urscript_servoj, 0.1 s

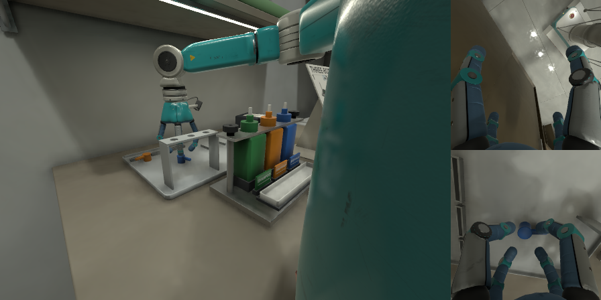R joints 60 75 -64 93 -92 82 77, 471 -427 47, 0 -1 -100, -69 72 -1, 42, tips 0 -28 122, 27 0 123, 0 28 123, -28 0 123. L joints 85 96 -58 114 -66 103 -48, 359 397 278, 0 0 -100, 0 -100 0, 126, tips 0 73 123, 73 0 123, 0 -73 123, -73 0 123. Torso joints 476. Base. Head -60 20. Camera 123 -80 219, 47 -81 -35, -86 -51 0
servoj([1.0488, 1.3086, -1.1121, 1.6186, -1.5988, 1.4286, 1.3364]) # right
rq_move(170) # right
set_thumb([0.000, -0.028, 0.122]) # right
set_index([0.027, 0.000, 0.123]) # right
set_middle([0.000, 0.028, 0.123]) # right
set_ring([-0.028, 0.000, 0.123]) # right
servoj([1.4759, 1.6674, -1.0110, 1.9826, -1.1549, 1.8018, -0.8429]) # left
rq_move(0) # left
set_thumb([0.000, 0.073, 0.123]) # left
set_index([0.073, 0.000, 0.123]) # left
set_middle([0.000, -0.073, 0.123]) # left
set_ring([-0.073, 0.000, 0.123]) # left
set_torso([0.476])
set_base([0.000, 0.000, 0.0000])
set_head([-1.0393, 0.3574])

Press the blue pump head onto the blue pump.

servoj([1.0273, 1.2925, -1.1212, 1.6039, -1.6170, 1.4010, 1.3353]) # right
rq_move(181) # right
set_thumb([0.000, -0.025, 0.122]) # right
set_index([0.022, 0.000, 0.123]) # right
set_middle([0.000, 0.024, 0.123]) # right
set_ring([-0.024, 0.000, 0.123]) # right
servoj([1.4759, 1.6687, -1.0107, 1.9834, -1.1544, 1.8015, -0.8432]) # left
set_base([0.000, 0.000, 0.0002])
